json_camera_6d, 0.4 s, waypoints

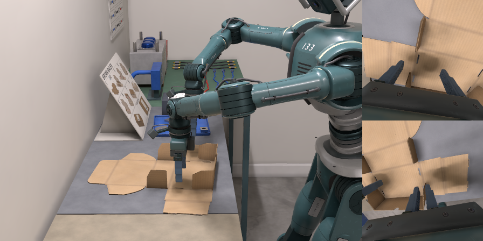R 42 42 1736, -1 99 16, 11 -15 98, 15. L -1 159 1555, 2 94 33, 11 -33 94, 89. Base. Camera 727, -2 -94 -34
{"right": {"position": [0.042, 0.042, 1.736], "rotation": [-0.994, -0.032, 0.108, 0.111, -0.153, 0.982], "gripper": 0.015}, "left": {"position": [-0.001, 0.159, 1.555], "rotation": [-0.993, -0.016, 0.115, 0.114, -0.335, 0.935], "gripper": 0.089}, "base": [0.000, 0.000, 0.000]}

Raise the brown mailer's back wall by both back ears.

{"right": {"position": [-0.027, 0.037, 1.720], "rotation": [-0.983, 0.099, 0.156, 0.116, -0.325, 0.939], "gripper": 0.028}, "left": {"position": [-0.024, 0.115, 1.536], "rotation": [-0.991, 0.034, 0.132, 0.113, -0.337, 0.935], "gripper": 0.056}, "base": [0.000, 0.000, 0.000]}
